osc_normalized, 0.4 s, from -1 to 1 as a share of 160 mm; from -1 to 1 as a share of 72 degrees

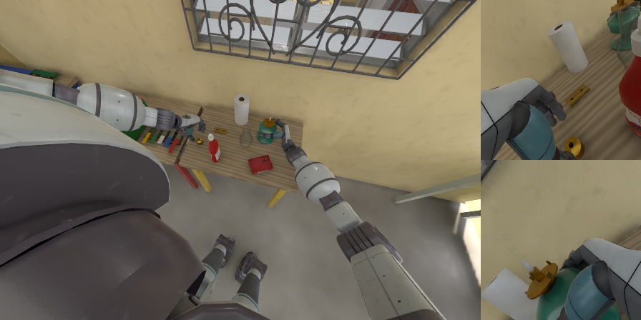R 722 209 84, 1 96 -26, 100 -2 -1, 99, tips 21 -9 153, 29 111 155, 6 109 155. L 467 527 91, 0 -2 -100, -100 -4 0, 56, tips 21 -20 153, 34 -97 155, 9 -97 154. Base. Camera 131 33 834, 39 24 -89, 52 -85 0

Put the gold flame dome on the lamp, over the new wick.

[0.000, 0.000, 0.000, 0.000, 0.000, 0.000, -0.42, 0.000, 0.000, 0.000, 0.000, 0.000, 0.000, 0.000, 0.000, 0.000, -0.006, 0.003, -0.098, 0.001, 0.001, 0.003, 0.05, 0.000, 0.000, 0.000, 0.000, 0.000, 0.000, 0.000, 0.000, 0.000, 0.000, 0.000, 0.000]
